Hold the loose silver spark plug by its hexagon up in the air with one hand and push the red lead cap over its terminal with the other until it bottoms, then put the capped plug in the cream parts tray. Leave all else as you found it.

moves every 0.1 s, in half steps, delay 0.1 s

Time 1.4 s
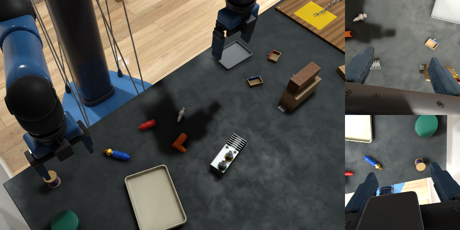C557 R447671333500600500420500440094e414630404 L544667414500600500580500560094e502633478

hold
R500504500 L500504500
R500518500e500518500 L500518500e500518500
R499536501e500536500 L499536501e500536500
R499546501e499544501 L500546500e499544501
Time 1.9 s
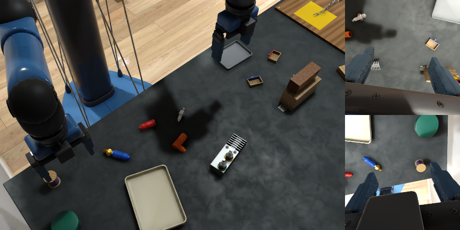C557 R447674333500600500420500440094e414631404 L543670414500600500580500560094e502634478

R500548500e499542501 L501548499e499542501
R501544501e500540500 L500544500e499542501
R501534501e501540499 L499534501e500540500
R500518500e500532497 L499518501e503532497
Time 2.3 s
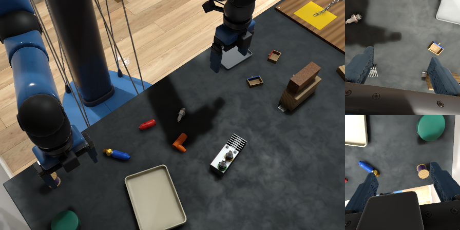C557 R447684333500600500420500440094e414641405 L544680414500600500580500560094e502644479

hold
hold
hold
hold
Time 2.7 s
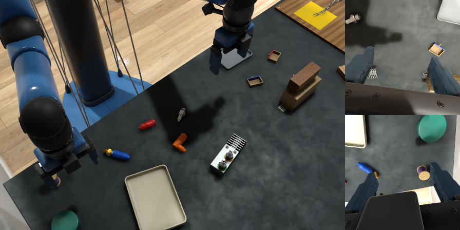C557 R447685333500600500420500440094e414645404 L543682414500600500580500560094e502648478

hold
R511508517500488500460 L500500500500470500460
R522516534500476500460 L500500500500436500460
R529518544500468500460 L501500501500414500460
R534518548500464500500 L501500501500400500500
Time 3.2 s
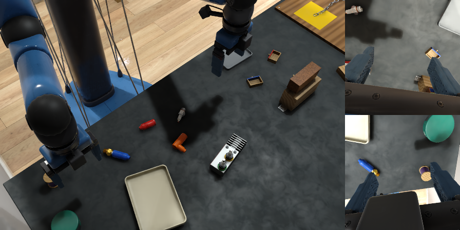C557 R449687337500600500426500433094e415646407 L543682414500600500563500578094e502648478

R534520551500462500464 L500500500500394500500
R534522551500462500500 L500500500500394500466
R535522550500462500500 L500500500500394500500
R534522548501462499500 L500498500500396500500
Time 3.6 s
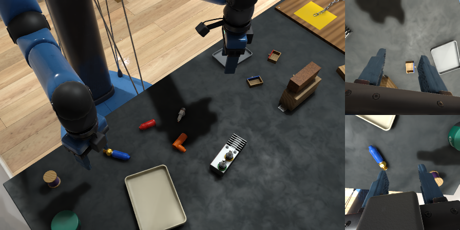C557 R458693349500600500452500412054e415649416 L544682414500600500479500598054e502648478

R534522551501462499500 L499498501499406499500
R534522551500462500500 L496502499499422499500
R534520551500462500500 L477522491500448500500
R534520551500464500500 L455544483500472500500
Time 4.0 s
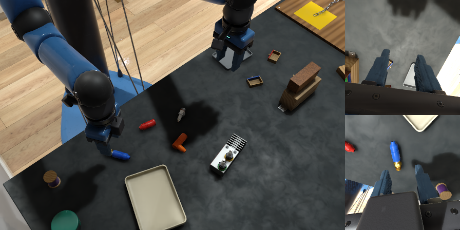C557 R464697359500600500476500403044e415651421 L543682414500600500426500568044e502648478

R535522550500464500500 L439558475500480500500
R534522551501462499500 L431566470500480500500
R532522550501462499500 L427570468500478500500
R534522548500462500500 L428568473499478501500
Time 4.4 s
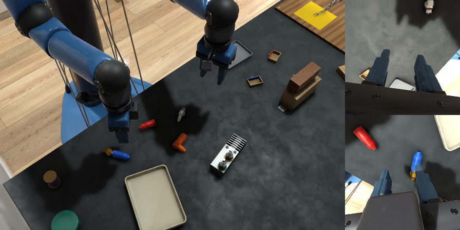C557 R472702371500600500505500400044e415652426 L531694409500600501415500552044e497650479

R534522551500462500500 L437560475499480501500
R534520551501464499500 L448550478499484499500
R531518545501468499500 L470528487499492499500
R525514537500472500500 L492506497499498501500
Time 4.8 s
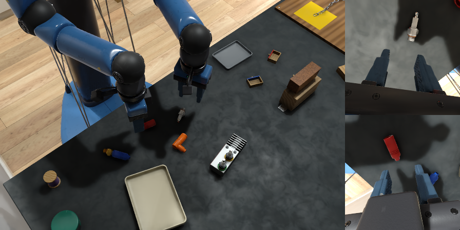C557 R480707382500600500533500406044e416653430 L517708403501600501408500538044e492650479

R514508520500484500500 L500498500
R504502507
L500500500500500500500
hold
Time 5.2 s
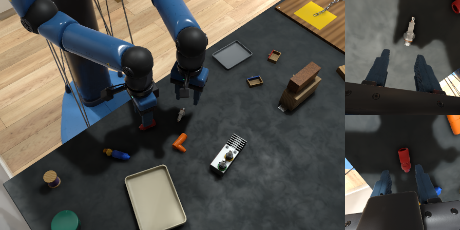C557 R483709387500600500546500411044e417653431 L516709403500600500407500537044e492650479

R500502497500500500489
R501518493
R500534489
R500540492
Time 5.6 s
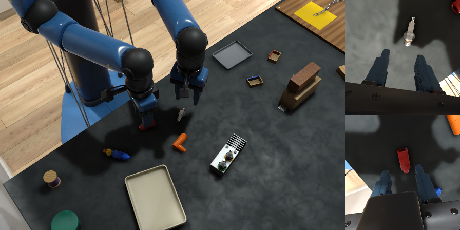C557 R483711386500600500546500411044e417653431 L516709403500600500407500537044e492650479

R499540496
R499532499
R500522500
R500512500
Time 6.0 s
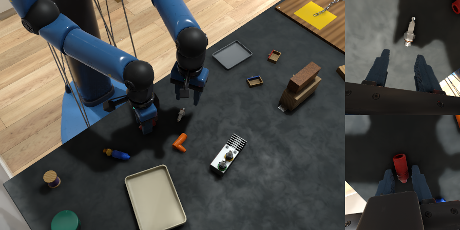C557 R483719385499600500546501411033e418652430 L516709403500600500407500537044e492650479

hold
hold
R500498500499500499467
hold
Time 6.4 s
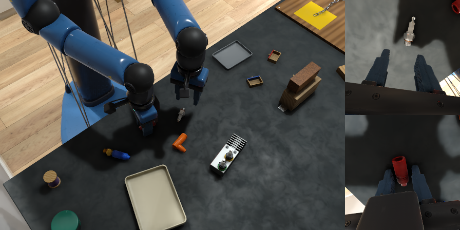C557 R483721385500600500546500411033e418652430 L516709403500600500407500537044e492650479

R499500501
hold
hold
hold
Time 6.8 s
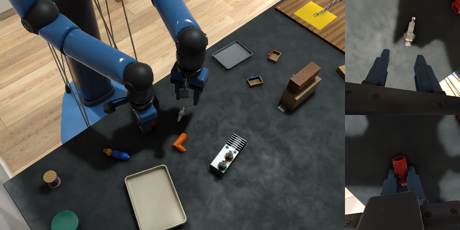C557 R483721385500600499546499411019e418652430 L516709403500600500407500537044e492650479

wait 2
R500470500
R500442497499500499500
R501434490492496491500
R503440480483494486500
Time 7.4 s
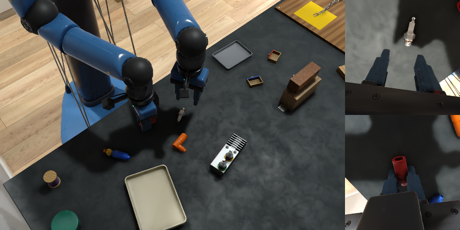C557 R483714384501600499546499411019e417653430 L516709403500600500407500537044e492650479

R504454473479492481500
R506472472476490479500
R506482472473490479500
R504484470473490479500
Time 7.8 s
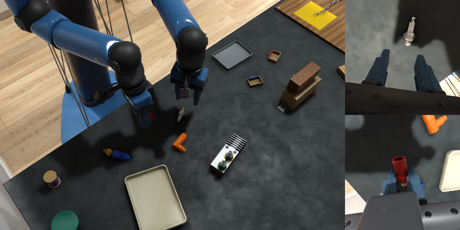C557 R484704379515598485549479416019e411654434 L516709403500600500407500537044e492650479

R504484470473492479500
R506486472473492479500 L497498497
R506486472472492480500 L485492481
R504486473473492481500 L472488469
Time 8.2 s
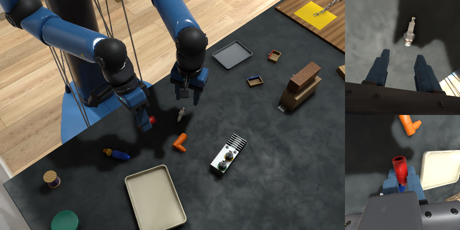C557 R485701373532589467550455426019e403656440 L516709403500600500407500537044e492650479

R503486477476492484500 L479490476
R503488480480494486500
R500494489489498491500
R500498497
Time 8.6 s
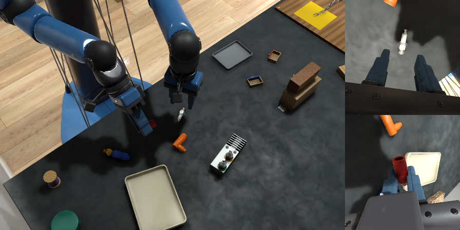C557 R486698367544577454547436439019e397656444 L512707398500600500407500537044e491649475

hold
hold
L500520500500500500489
L500542500
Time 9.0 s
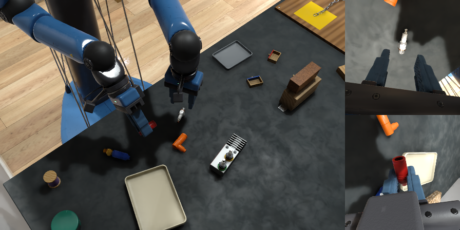C557 R486698367545576453546435440019e397656444 L512707398500600500407500537044e491649475

L501550501
L503546500
L500536500
L500526500
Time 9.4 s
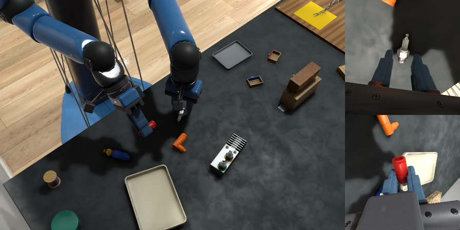C557 R486698367545576453546435440019e397656444 L512718398500600500407500537033e491648474

L500514500
hold
hold
L499500501500500500467
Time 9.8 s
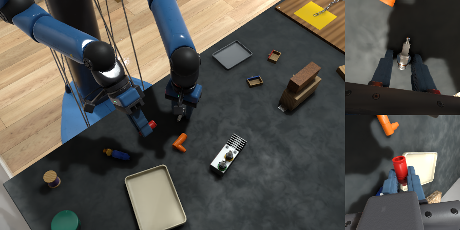C557 R486698367545576453546435440019e397656444 L512721398500600500407500537033e492648474

hold
hold
hold
hold
hold
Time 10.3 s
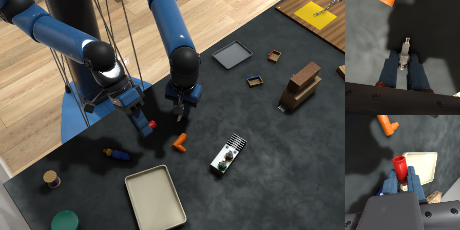C557 R486698367545576453546435440019e397656444 L512721398500600500407500537020e491648474

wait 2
R504498499496500499500 L500468500
R510496499493498496500 L501438499501502501500
R511494500490498493500 L503426492507510507500
R513492499489498491500 L506430486513518513500
